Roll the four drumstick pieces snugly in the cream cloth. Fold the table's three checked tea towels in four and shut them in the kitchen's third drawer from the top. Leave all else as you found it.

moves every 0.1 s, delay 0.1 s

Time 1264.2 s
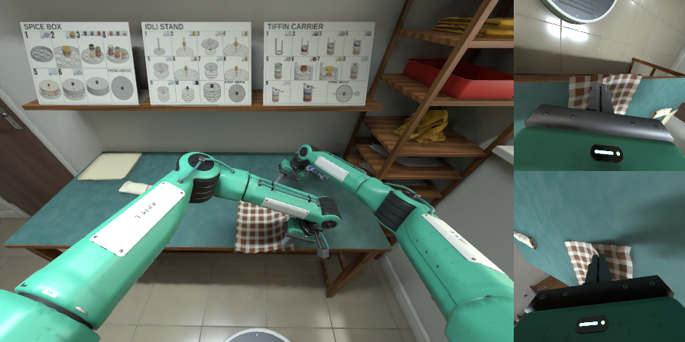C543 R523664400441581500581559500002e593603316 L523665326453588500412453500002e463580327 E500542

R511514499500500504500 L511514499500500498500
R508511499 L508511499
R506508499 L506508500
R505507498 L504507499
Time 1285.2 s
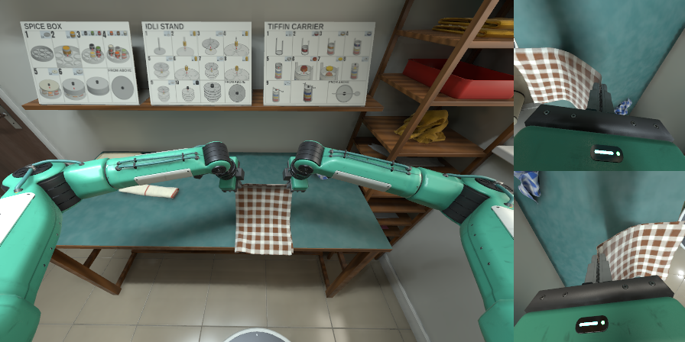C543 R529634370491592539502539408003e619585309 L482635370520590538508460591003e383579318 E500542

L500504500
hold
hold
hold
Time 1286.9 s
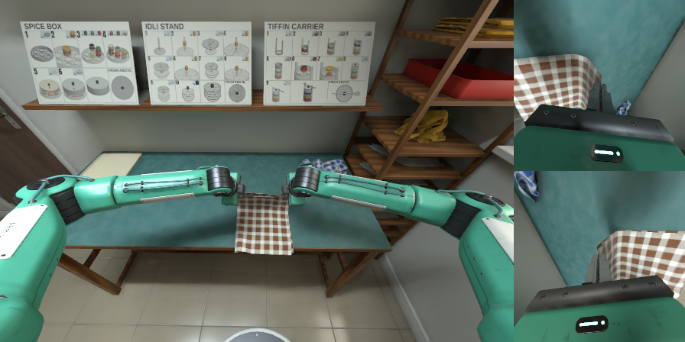C543 R529647367491585551502552414003e621592305 L482647368521584550507448585003e382587315 E500542

R500503480508500500500 L499502481508500500500
R500503480508500500500 L499503480508500500500
R500503481508500500500 L500503481508500500500
R499504481508500500500 L500504481508500500500
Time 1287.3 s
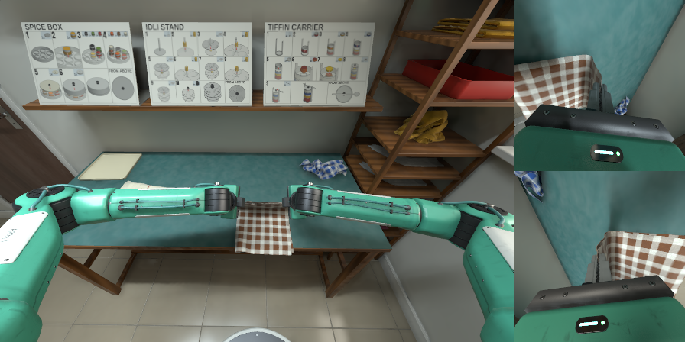C543 R529649359491579561502561421003e623596301 L482649360521578559507438578003e380591312 E500542

R500506481508500500500 L500507481508500500500
R500510480508500500500 L500510480508500500500
R500511480508500500500 L500511480508499500500
R500511479508500500500e501512491 L500511479508500500500e500516493
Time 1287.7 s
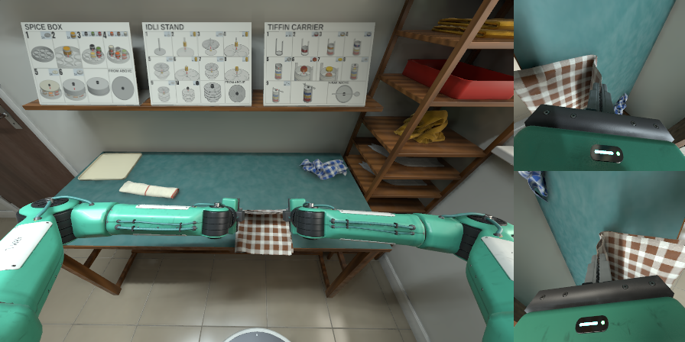C543 R529652351491571570502570429003e625602296 L482652352521570568507430571003e379598309 E500542

R500512479508500500500 L499512479508500500500e500514493
R500512480508500500500 L499511480508500500500e500516491
R499512481507500500500 L500512481507500500500e501518491
R499512481507500500500 L500513481507500500500e502518491
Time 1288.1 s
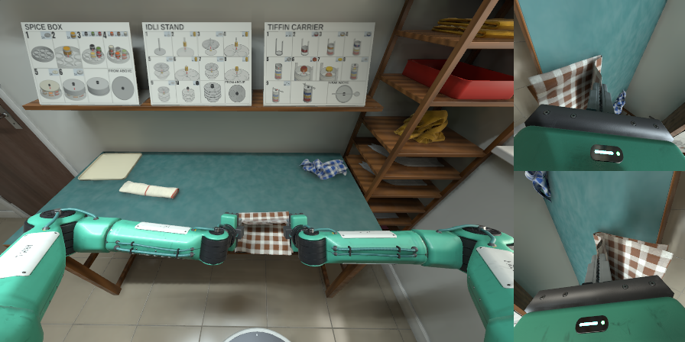C543 R529657343491563577501577437003e625608292 L482657344521562575507422563003e379605305 E500542

R500514482507500499500 L500514481507500500500
R500514482507500500500 L500513482506500500500
R500514482506500500500 L500514482506500500500
R500513482506500500500 L500514482506500500500
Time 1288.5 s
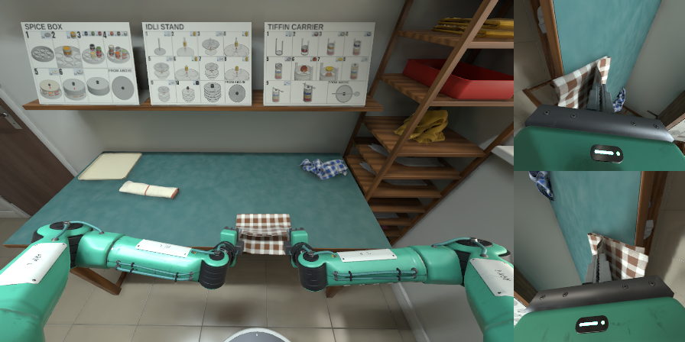C543 R529663336491555583502583444003e625614287 L482663337521555581506417555003e380612301 E500542

R500512485505500500500 L500512484506500500500
R500510487505500500500 L500509487505500500500
R500509488504500500500 L500509489504500500500
R500509488504500500500 L500509489504500500500e503508496
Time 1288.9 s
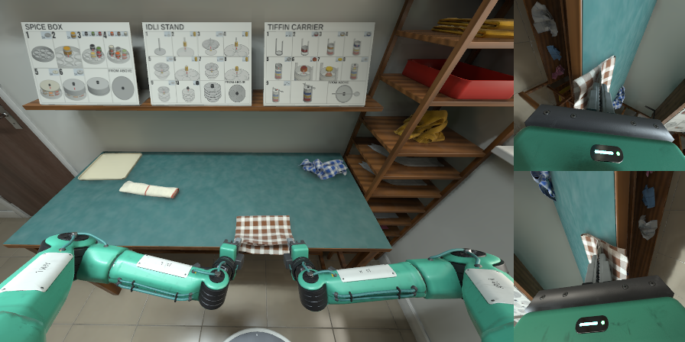C543 R529668330491550586502587450003e624619283 L482668331521549584506413549003e381618297 E500542

R500508488504500499500 L500509488504500500500e504507496
R500508489504500499500 L500508489504500500500
R500505492 L499505493
hold
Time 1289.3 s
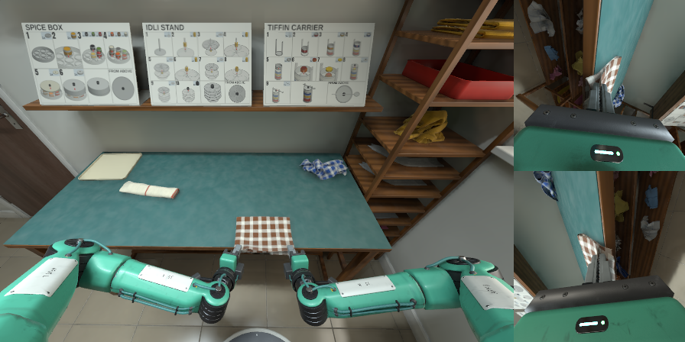C543 R529672326492545589502589455003e623622281 L482672327522545587506411544003e382621295 E500542

hold
hold
L500499499
hold
L501499499
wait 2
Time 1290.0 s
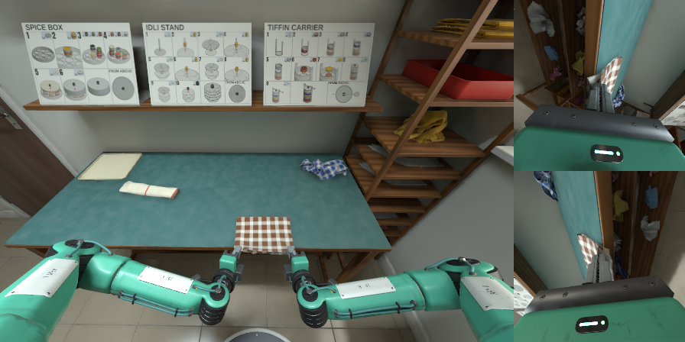C543 R529672326492546589502589454003e623622281 L482672327521545587506411545003e382621295 E500542

hold
R500499499501500500511 L500500499500500500511
hold
L500499499
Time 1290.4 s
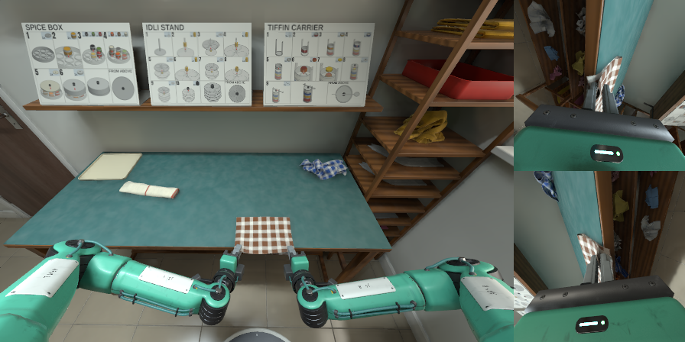C543 R529672326492545589502589455014e623622281 L482672327521545587506411545014e382621295 E500542

hold
hold
hold
R499500494502500500503 L500500494503500500503
R499500490504500500506e498504498 L500500489505500500506
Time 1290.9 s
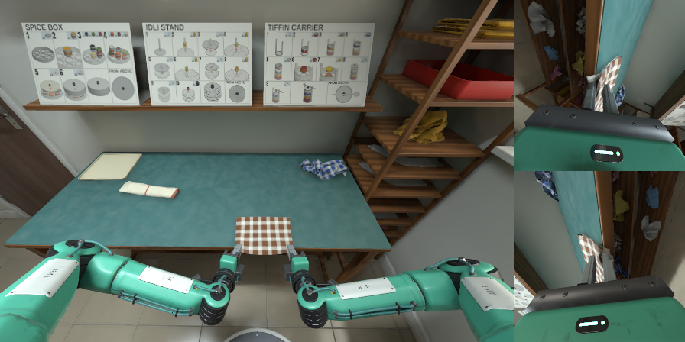C543 R529672325492544589502590456017e623623280 L482672327521544587506410543016e382622295 E500542

R500500487505500500500e498505497 L500500486506500500500
R500500487506500500500e498506496 L500499486506500500500
R500500487506500500500 L500500486505500500500
R500500488506500500516 L500500488506500500516
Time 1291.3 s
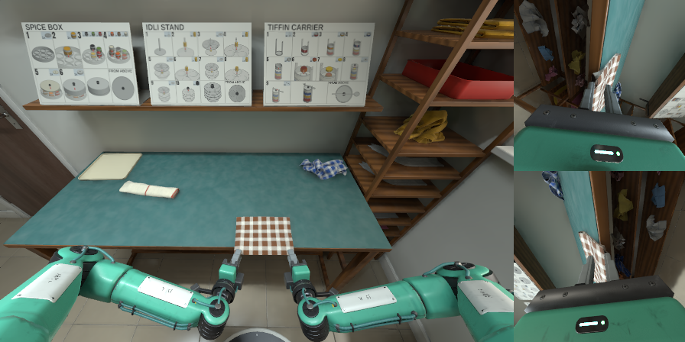C543 R528672320492536593502593464030e622625279 L482672321521536591506407535030e383625292 E500542

R500504491507500500500 L500504491507500500500
R500508495508500500514 L499508495508500500514
R500510497508500500500 L499510497508500500500
R500509497508500500500 L500510497508500500500
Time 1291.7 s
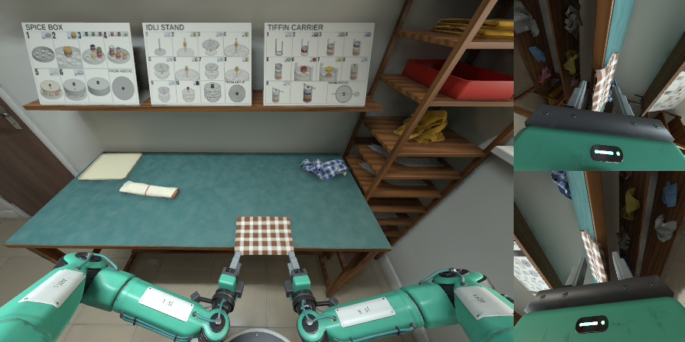C543 R529675318492527596503596473050e620629276 L482675319521526594506404526050e385629290 E500542

R500505498 Le506504501
R500502498 L500501498
hold
hold
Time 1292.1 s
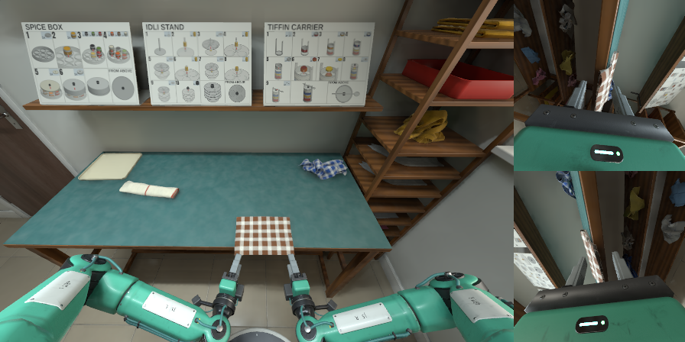C543 R528676318492523597503597477050e619630275 L482676318521523595506403522050e387630290 E500542

R499499510 L500500511
R499500522500500500503e498494511 L500500523500500500503
R499501528e497493513 L499500529
R499500526500500500496e497494511 L499500525500500500496
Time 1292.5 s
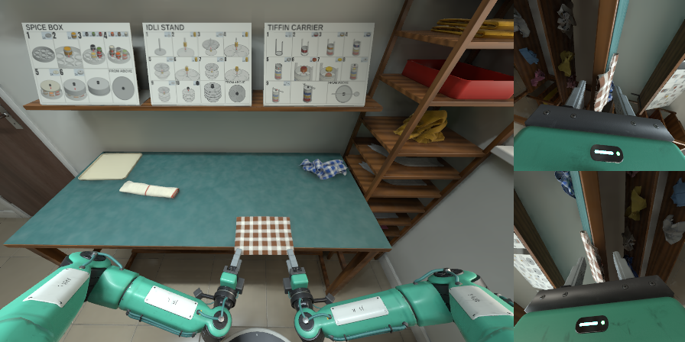C543 R528677326492523597503597477053e618628278 L482677327521523595506403522053e386628292 E500542

R499497514 L499497515
R499494504500500500493 L500494504500500500493
R499493498 L500493498
R500493498500500500493 L500492497500500500493
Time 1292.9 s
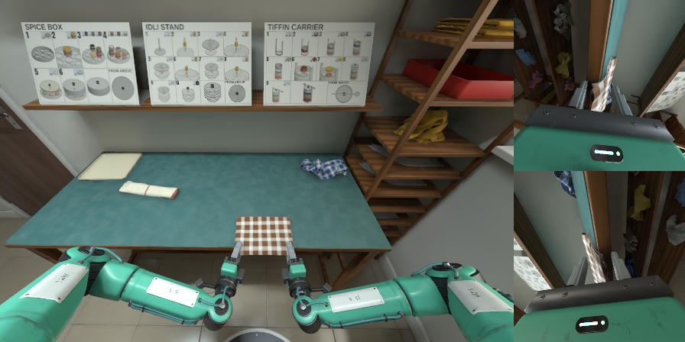C543 R528675329492523597503597477046e618627280 L482675330521523595506403522046e386626293 E500542

R500493498 L500492498
R500492498501500500493 L500492498501500500493
R500492498 L500492498
R500493498500500500493 L500493498500500500493
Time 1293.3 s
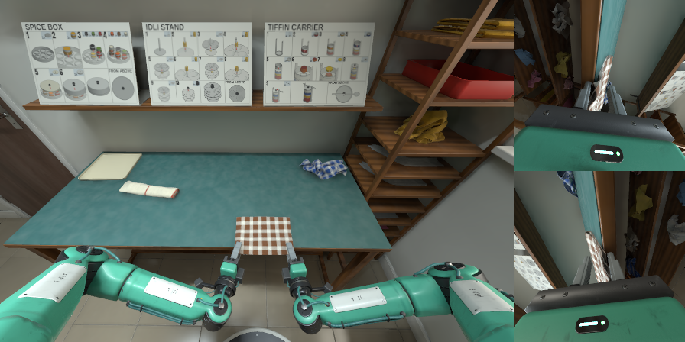C543 R528672328492522597502597478032e619627280 L482672329521522595506402521032e385626293 E500542

R500496498 L500497498
R500500498500500500493 L500501498500500500493
R500503498 L500503498
R500503498500500500494 L500503498500500500494
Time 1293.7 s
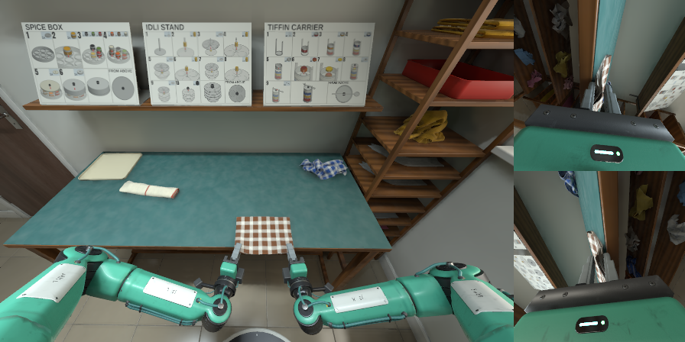C543 R528672328492523597502597478018e619627280 L482672329521522595506403522018e385626293 E500542

R500502498
R500502499500500500496 L500501499500500500495
L500502499e502499503
R500501499500500500495
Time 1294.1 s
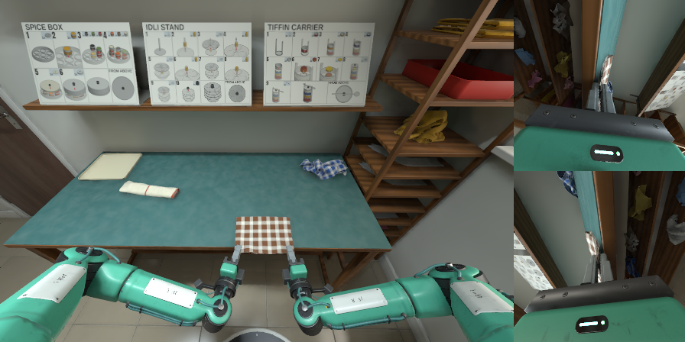C543 R528673328492523597502597477006e619627279 L482673329521523595506403522005e386626293 E500542

R500501499 L500501499
R500501499
L500500499
hold
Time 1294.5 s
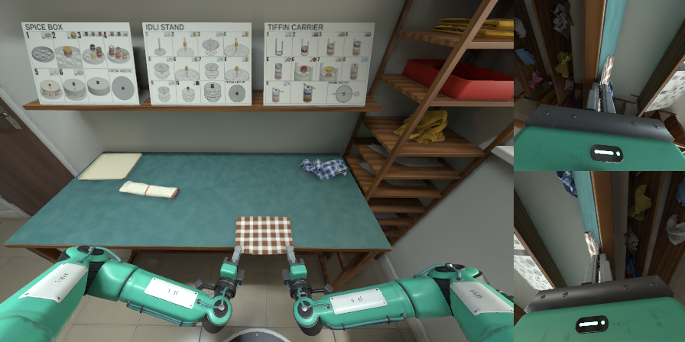C543 R528674328492523597502597478005e619627279 L482674329521523595506403522005e386626293 E500542

R500500499
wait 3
R500492501495500500500 L500492501496500500500
R500485502490500500500e507487508 L500485502491500500500
R500481502488500500500e508484510 L500481502488500500500
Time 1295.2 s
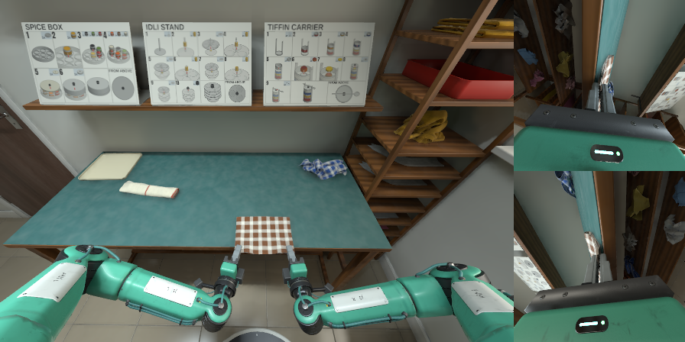C543 R528671328492529595502596471005e621625280 L482671329521528593506404528005e384624294 E500542

R499481502489500500500 L499482502488500500500
R499481502489500500500 L499481502488500500500
R500480502488500500500 L500481502488500500500
R499478504487500500500 L499479503488500500500e493480511
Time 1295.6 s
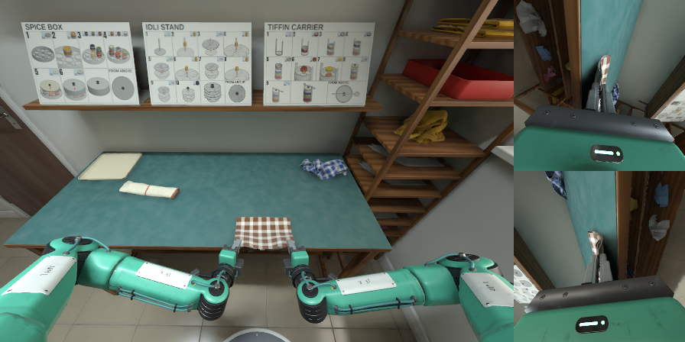C543 R528662330492547588502588453005e623619284 L482662330521547586507412547005e381618297 E500542

R498477506487500500500 L498477505487500500500e493477512
R497476506487500500500 L497475507487500499500e492475512
R497476506487500500500 L497476506487500500500
R497475506486500500500 L497476506487500500500
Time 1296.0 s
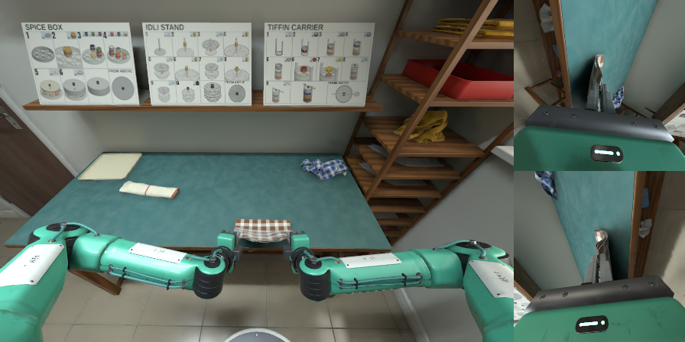C543 R527654332491561579502579439005e624612289 L481654333521561577507421561005e378608302 E500542

R497475506486500500500 L497475506487500500500
R494474505487500500500e495480520 L495473505487500500500
R492472504488500500500e491480522 L493472505487500500500
R491471504488500500500 L491472505488500500500
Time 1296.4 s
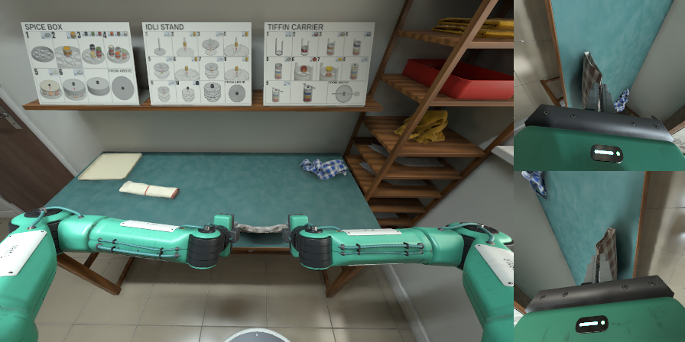C543 R525643335491575566502566425005e623604297 L479643336521574564507434575005e374597306 E500542

R491473504489500500500 L491474504489500500500
R494483502493500500500 L495483502493500500500
L499493500
L500499499
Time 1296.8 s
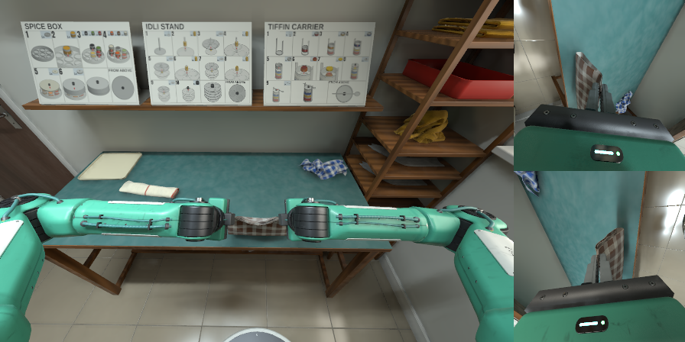C543 R523635336491582557502558418004e620599302 L477636337521580556507442581005e372590307 E500542

hold
hold
hold
R501500500
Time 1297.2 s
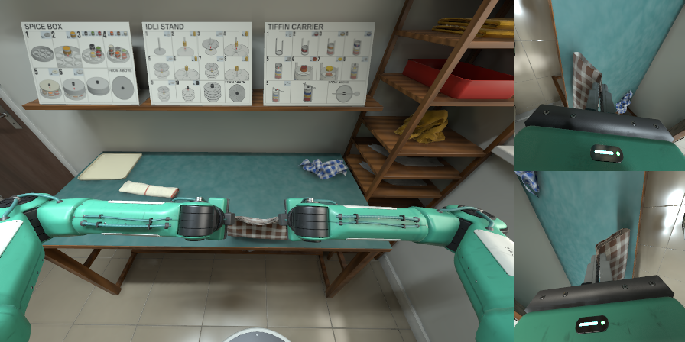C543 R523636336491581557502558418004e620599302 L476636337521580556507442581005e372590307 E500542

L499501500
hold
L500500499
hold
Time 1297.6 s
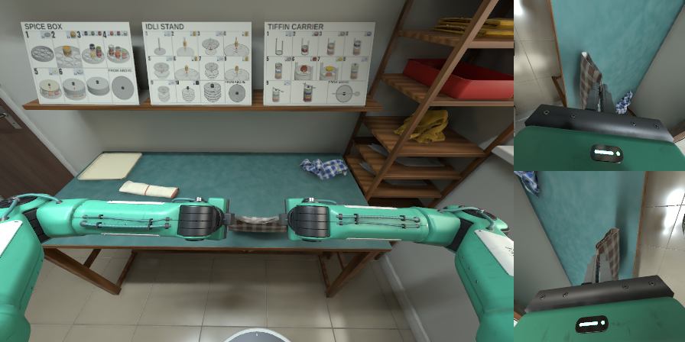C543 R523636336491581557502558418004e620599302 L476636337521580556507442581005e372590306 E500542

hold
hold
B500501503
B500502510
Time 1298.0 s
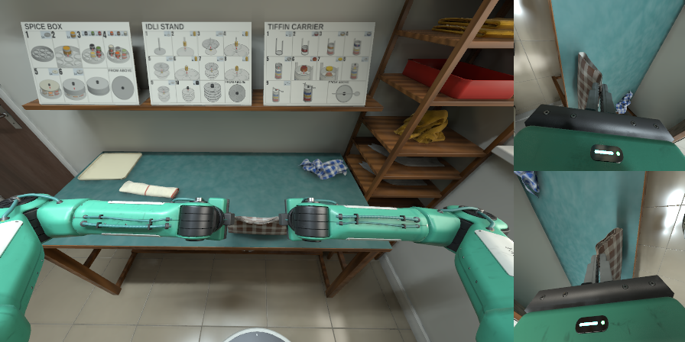C543 R523636336491581557502558418004e620599302 L476636337521580556507442581005e372590306 E500542

B501503519
B501505529
B501507538
B501509546
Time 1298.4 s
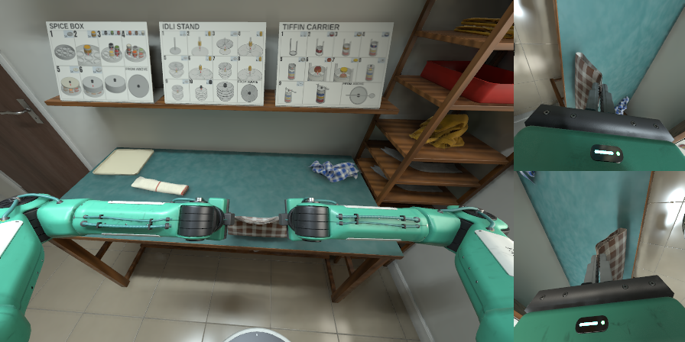C543 R523636336491581557502558418005e620599302 L476636337521580556507442581005e371590306 E500542

B502510553
B502511560
B502512567
B502514572
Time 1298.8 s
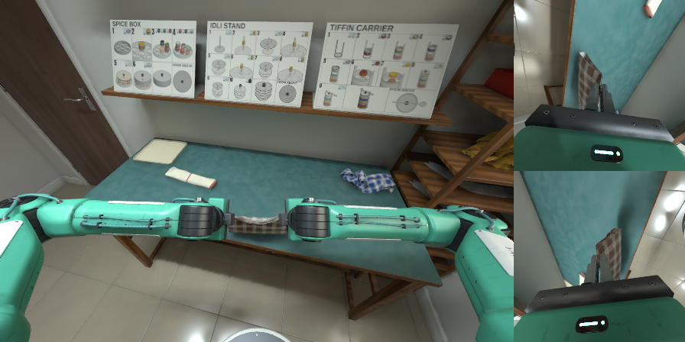C543 R523636336491581557502558418005e620599302 L476636337521580556507442581005e372590306 E500542

B502515577
B502515580
B502515582
B502515584
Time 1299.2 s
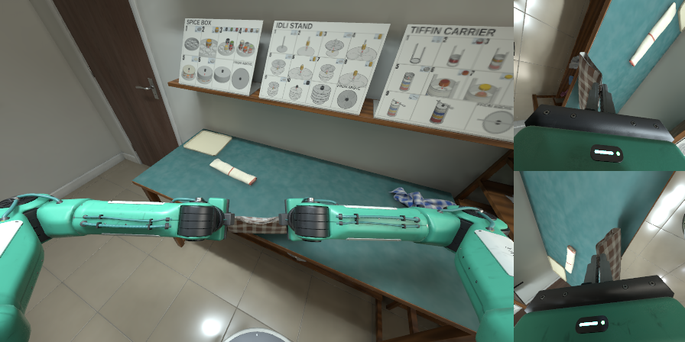C543 R523636336491581557502558418005e620599302 L476636337521580556507442581005e372590306 E500542

B502515584
B502515583
B502515581
B502515579
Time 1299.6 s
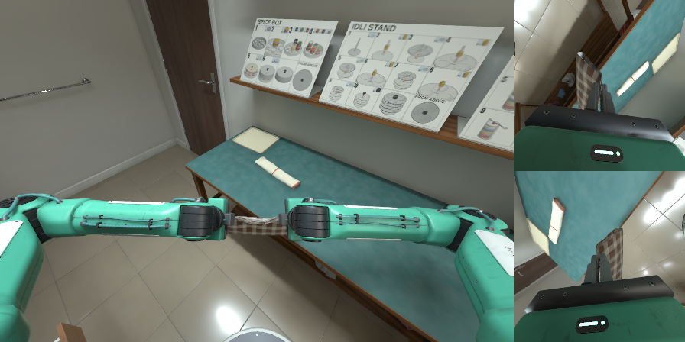C543 R523636336491581557502558418005e620599302 L476636337521580556507442581005e372590306 E500542

B502514574
B502513569
B502512563
B502510557
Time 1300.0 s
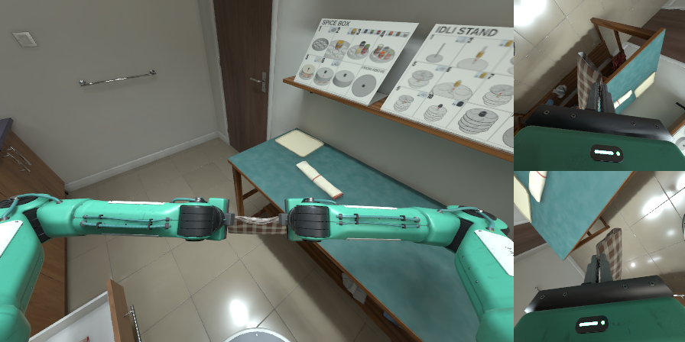C543 R523636336491581557502558418005e620599302 L476636337521580556507442581005e372590306 E500542

B502509549
B502507541
B501506532
B500504523
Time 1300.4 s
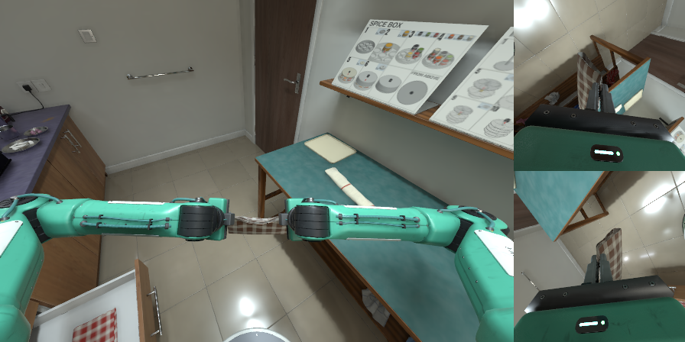C543 R523636336491581557502558418005e621599302 L476636337521580556507442581005e372590306 E500542

B500503514
B501501506
B502499506
B505498514
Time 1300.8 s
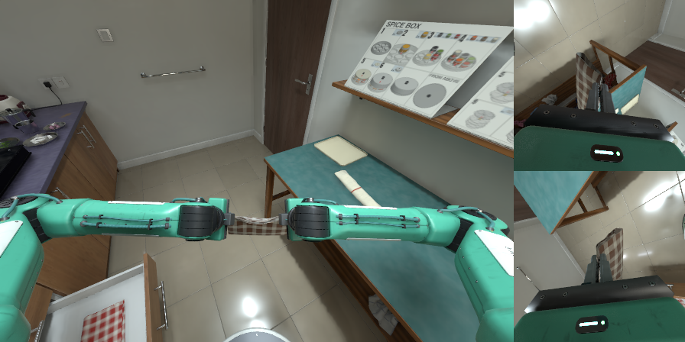C543 R523636337491581557502558418005e620599302 L476636337521580556507442581005e372590307 E500542

B508497524
B511495532
B514494541
B517493549
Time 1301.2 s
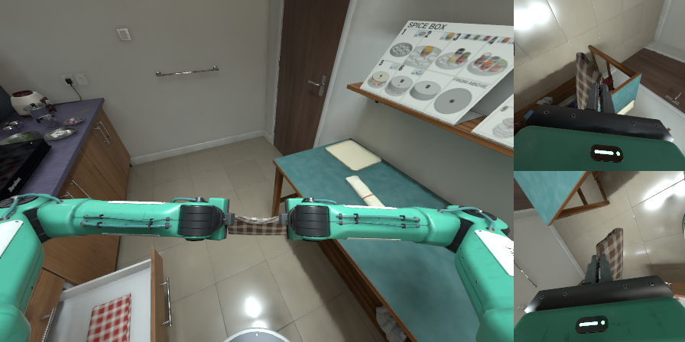C543 R523636337491581557502558418005e620599302 L476636338521580556507442581005e372590307 E500542

B520492557
B522492563
B523491569
B525491574
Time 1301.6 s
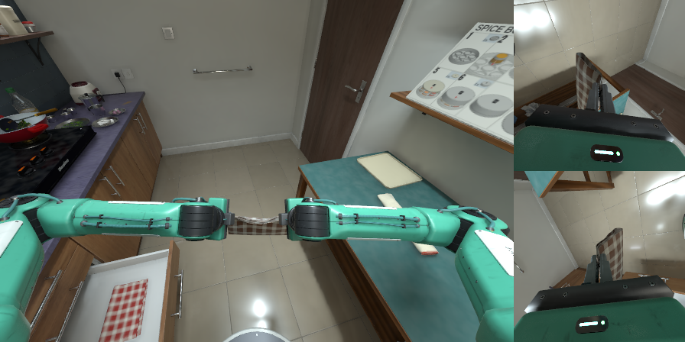C543 R523636337491581557502558418005e620599302 L476636337521580556507442581005e372590306 E500542

B527490579
B528490581
B528489583
B529490584
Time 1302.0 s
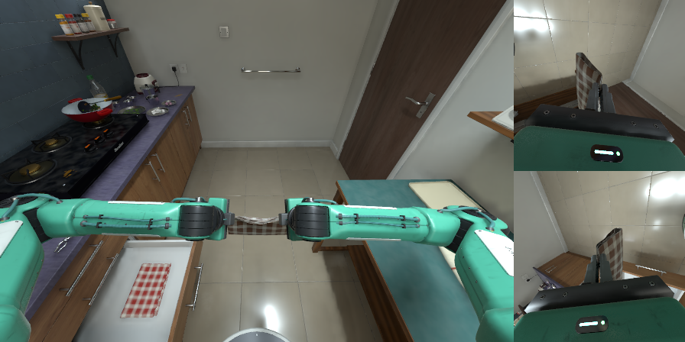C543 R523636336491581557502558418005e620599302 L476636337521580556507442581005e372590306 E500542

B529490585
B528490583
L499499499 B527489581
B527490577
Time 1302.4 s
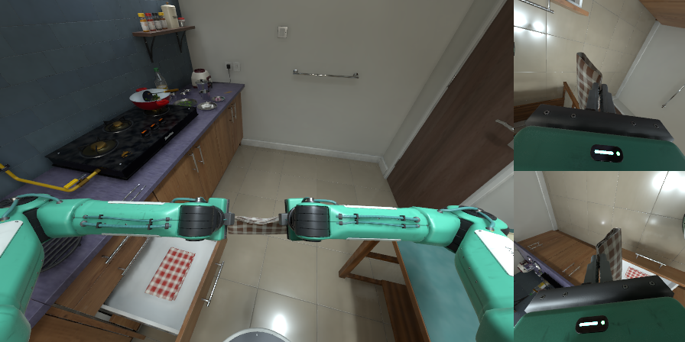C543 R523636336491581557502558418005e620599302 L476636337521580556507442581005e372590306 E500542

B525491573
B523491568
B521492562
B519493556
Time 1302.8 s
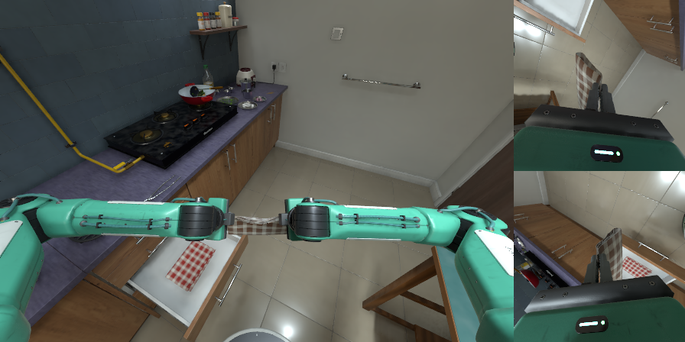C543 R523636336491581557502558418005e621599298 L476636337521580556507442581005e373590308 E500542

B516494548
B513494539
B511495531
B508497522
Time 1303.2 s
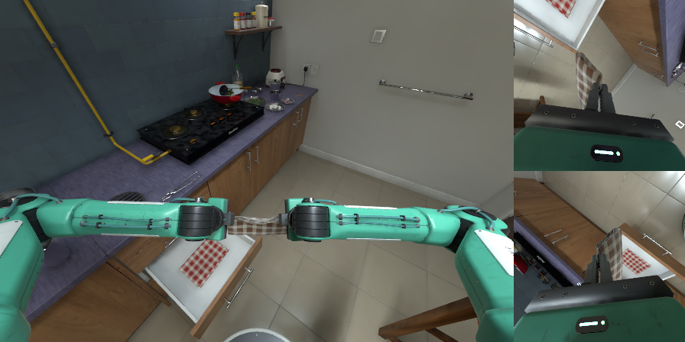C543 R523636336491581557502558418005e620599302 L476636337521580556507442581005e372590306 E500542

B504498513
B501499506
R500499498 B502496508
B504490517
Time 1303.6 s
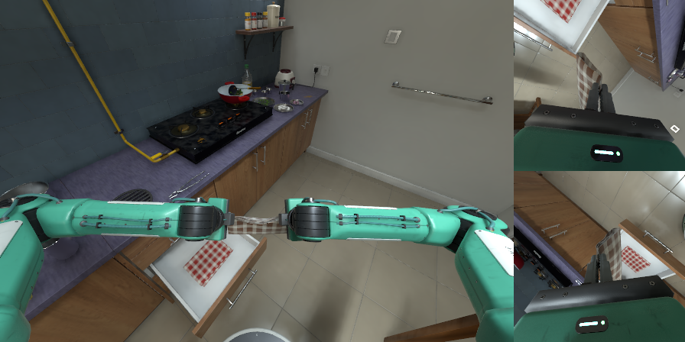C543 R523636336491581557502558418005e620600302 L476636337521580556507442581005e372590307 E500542

B507483530
B509477540
B512472549
B514468557
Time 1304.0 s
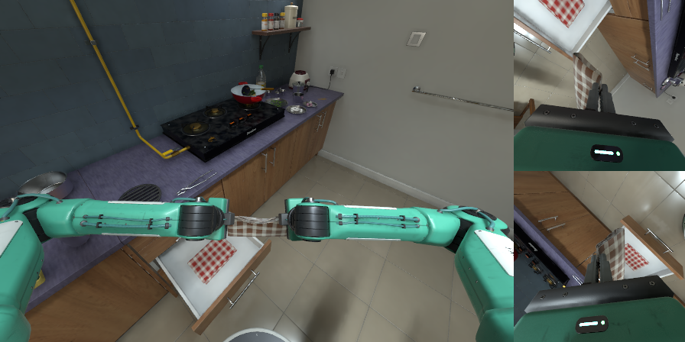C543 R523636337491581557502558418005e620600302 L476636337521580556507442581005e372590306 E500542

B516465565
B518461572
B520458577
B521456580
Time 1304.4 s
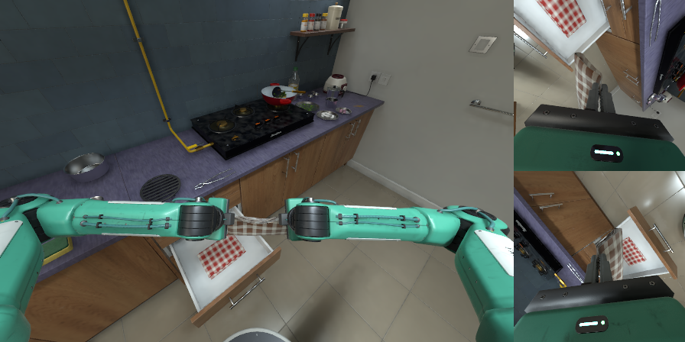C543 R523636337491581557502558418005e620600302 L476636338521580556507442581005e372590307 E500542

B521456581
B521456582
B520457581
B519458578
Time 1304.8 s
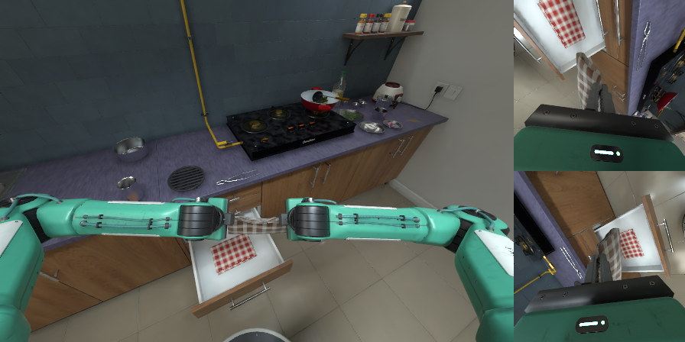C543 R523636337491581557502558418005e620599302 L476636337521580556507442581005e372590306 E500542

B518460573
B517463567
B515467560
B513472552
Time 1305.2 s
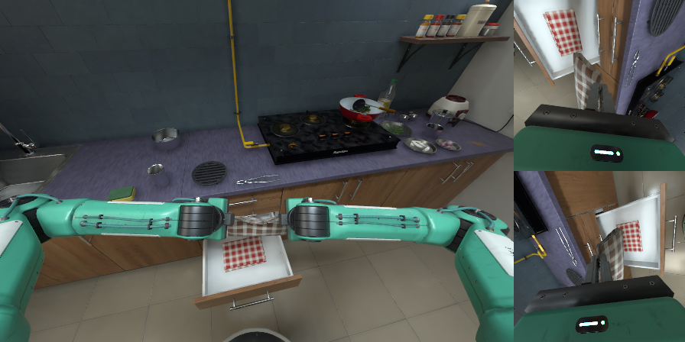C543 R523636336491581557502558418005e620599302 L476636337521580556507442581005e371590306 E500542

B510477543
B507482533
B505487522
B503494511
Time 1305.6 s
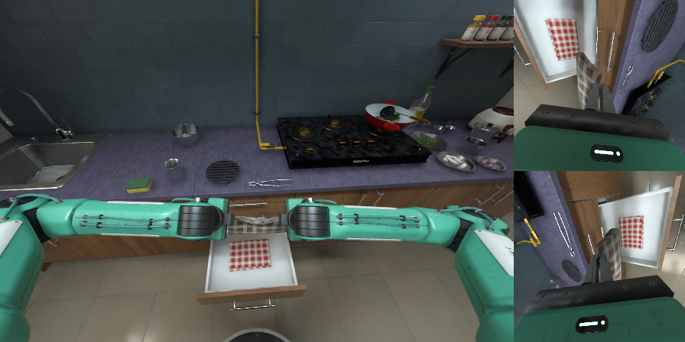C543 R523636336491581557502558418005e620599302 L476636337521580556507442581005e372590306 E500542

hold
hold
hold
hold
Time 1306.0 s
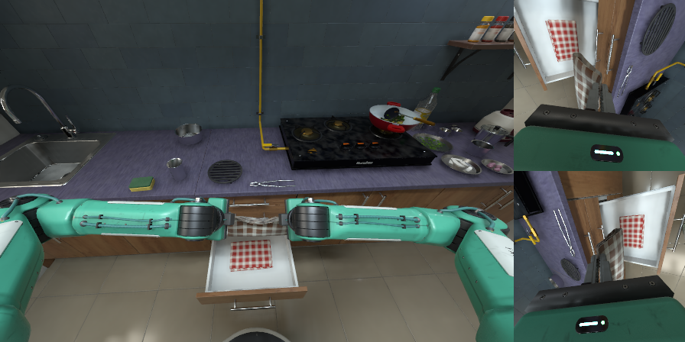C543 R523636336491581557502558418005e620600302 L476636337521580556507442581005e372590306 E500542

hold
hold
hold
R500500499 L500501499
